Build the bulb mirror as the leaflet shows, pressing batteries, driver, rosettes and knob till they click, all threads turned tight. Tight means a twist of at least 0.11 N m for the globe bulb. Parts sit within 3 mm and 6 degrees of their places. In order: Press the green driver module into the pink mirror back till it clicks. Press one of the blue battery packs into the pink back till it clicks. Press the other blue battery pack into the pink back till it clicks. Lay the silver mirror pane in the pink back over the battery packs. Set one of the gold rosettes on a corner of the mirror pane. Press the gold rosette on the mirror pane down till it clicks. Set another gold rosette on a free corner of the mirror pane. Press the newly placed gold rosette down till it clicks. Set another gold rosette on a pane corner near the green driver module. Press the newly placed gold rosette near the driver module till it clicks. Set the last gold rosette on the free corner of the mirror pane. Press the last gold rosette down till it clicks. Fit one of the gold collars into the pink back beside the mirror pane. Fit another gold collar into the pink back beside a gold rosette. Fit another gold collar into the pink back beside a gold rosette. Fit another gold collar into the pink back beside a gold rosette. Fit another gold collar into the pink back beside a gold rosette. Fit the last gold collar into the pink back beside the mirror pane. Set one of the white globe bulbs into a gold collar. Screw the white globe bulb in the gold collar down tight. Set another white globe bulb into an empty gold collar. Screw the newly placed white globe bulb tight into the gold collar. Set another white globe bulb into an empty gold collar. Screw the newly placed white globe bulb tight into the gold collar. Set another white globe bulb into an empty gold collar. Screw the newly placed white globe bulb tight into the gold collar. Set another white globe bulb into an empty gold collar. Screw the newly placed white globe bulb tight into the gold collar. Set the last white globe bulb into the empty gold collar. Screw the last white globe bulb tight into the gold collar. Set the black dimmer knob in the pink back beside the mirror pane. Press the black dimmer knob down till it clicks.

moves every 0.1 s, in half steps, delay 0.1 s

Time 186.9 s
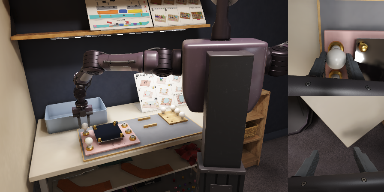C520 R642638566500600500527500596069e689540516 L407653544500600500598500519038e445548490

L502500498502614500500e498504500
L502498498500608500500
L502498498500566500500
L502498498500522500500
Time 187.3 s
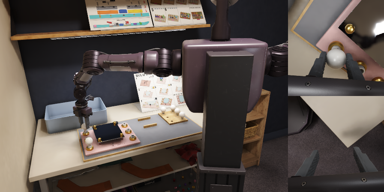C520 R642638566500600500527500596069e689540516 L407653544500600500578500438038e445547490

hold
hold
L502498498500500500510
L502498498500500500508
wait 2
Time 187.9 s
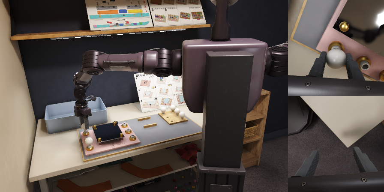C520 R642638566500600500527500596069e689540516 L407653544500600500572500430038e445547490

hold
hold
L500496498502492500500
L500496498502450500500
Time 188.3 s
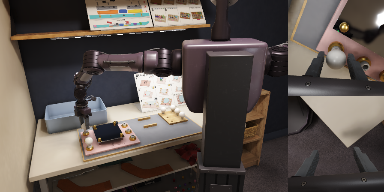C520 R642638566500600500527500596069e689540516 L407653544500600500572500431046e445547490

L501498496500406500500
L501498496500388500500
L502498498500384500500
L502498498500382500500
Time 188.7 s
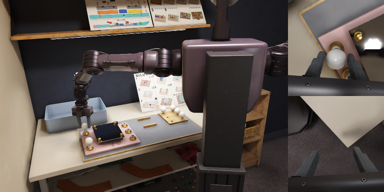C520 R642638566500600500527500596069e689540516 L407653544500600500600500493046e445547490

L502498498500382500500
L501498496500384500500
L501498496500384500500
L500498498500382500500
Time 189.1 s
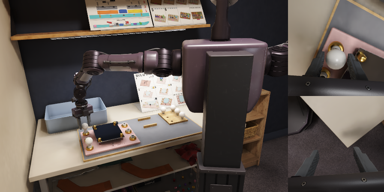C520 R642638566500600500527500596069e689540516 L407653544500600500568500574046e445547490

L502498498500382500500
L502498498500384500500
L500496498500384500500
Re499500504 L502496498500382500500e500510500
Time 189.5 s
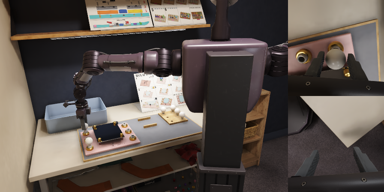C520 R642638566500600500527500596069e689540516 L407653544500600500485500599046e445548490

L503498497500382500500
L500498498500382502500
L501498496500384500500
L502498498500384500500
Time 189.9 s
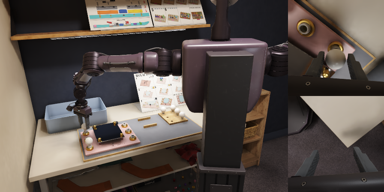C520 R642638566500600500527500596069e689540516 L407653544500600500413500549046e445549489

L503498497500382500500
L502498498500384500500
L500498498500384500500
L502498498500382500500
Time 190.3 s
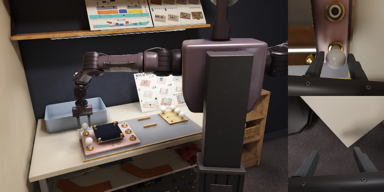C520 R642638566500600500527500596069e689540516 L407653544500600500407500464046e445549489

L502498498500390500497
L502498498502434500500
L500496498502478500496
L501496496500496500500
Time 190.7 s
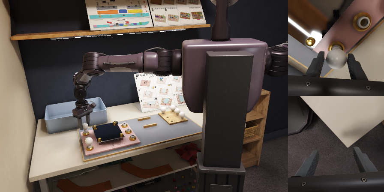C520 R642638566500600500527500596069e689540516 L407653544500600500447500415046e445549489

hold
L502498498500500500497
hold
L502498498500500500497
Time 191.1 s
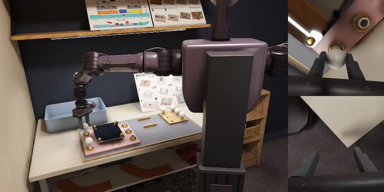C520 R642638566500600500527500596069e689540516 L407653544500600500448500415038e445549489

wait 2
L502498498500510500500
L502498498500550500500
L502498498500594500500
L502498498500614500500e499504504
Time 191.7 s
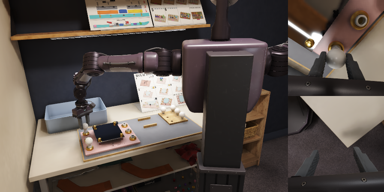C520 R642638566500600500527500596069e689540516 L407653544500600500434500425038e445549489

L500498498500616500500
L500498498500616500500
L500498498500618500500
L500498498500616500500
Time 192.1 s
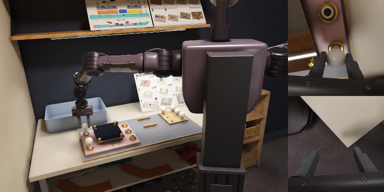C520 R642638566500600500527500596069e689541515 L407653544500600500400500503038e445549489

L500498498502616500500
L500498498500618500500
L500498498500618500500
L500498498500616500500
